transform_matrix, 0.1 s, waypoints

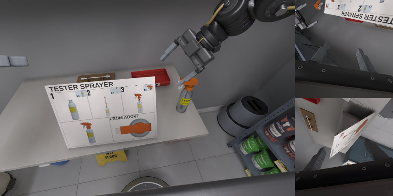R 469 -129 322, 7 60 -80, -79 -45 -41, 99. L 412 279 419, 58 -67 -47, 55 74 -38, 69. Base. Camera 127 -7 593, 63 -6 -77, -10 -100 0
right matrix: 0.604 -0.794 0.071 0.469 -0.664 -0.452 0.596 -0.129 -0.441 -0.407 -0.800 0.322; gripper: 0.099
left matrix: -0.598 0.552 0.581 0.412 0.038 0.744 -0.667 0.279 -0.801 -0.376 -0.466 0.419; gripper: 0.069
base: 0.000 0.000 0.000

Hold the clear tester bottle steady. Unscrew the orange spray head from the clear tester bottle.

right matrix: 0.629 -0.773 0.077 0.470 -0.646 -0.465 0.605 -0.129 -0.432 -0.430 -0.793 0.321
left matrix: -0.608 0.564 0.559 0.414 0.127 0.763 -0.633 0.251 -0.784 -0.314 -0.536 0.424
